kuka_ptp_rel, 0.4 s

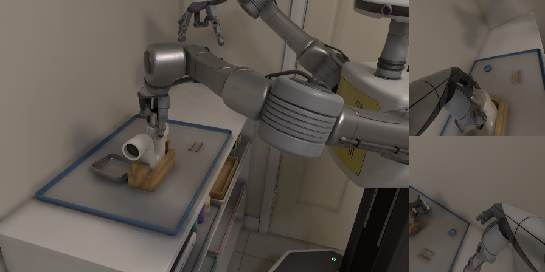R joints 114 69 -64 99 -93 109 -104, 538 -200 333, 0 0 -100, 91 -42 0, 104, tips 9 -10 133, 26 112 135, 7 113 135, -11 43 72. L joints 101 50 -79 99 107 -53 1, 659 5 141, -1 1 -100, -37 93 1, 50, tips 13 -17 134, 26 -84 136, 6 -84 135, -11 -45 64. Torso joints 573. Camera 603 825 539, -8 -88 -46, -100 7 4

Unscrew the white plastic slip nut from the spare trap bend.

R: PTP_REL {A1 -0.03, A2 -0.01, A3 -0.02, A4 -0.05, A5 -0.03, A6 -0.04, A7 -0.05}
L: PTP_REL {A1 8.91, A2 -1.44, A3 -13.21, A4 10.14, A5 -28.08, A6 -6.57, A7 64.26}
L: GRIP(35.3)
L: SET_thumb({thumb_x -1.1, thumb_y 6.8, thumb_z 2.6})
L: SET_index({index_x 0.4, index_y -2.6, index_z 0.3})
L: SET_middle({middle_x 0.1, middle_y -3.1, middle_z 1.1})
L: SET_ring({ring_x 0.0, ring_y -0.7, ring_z -1.4})
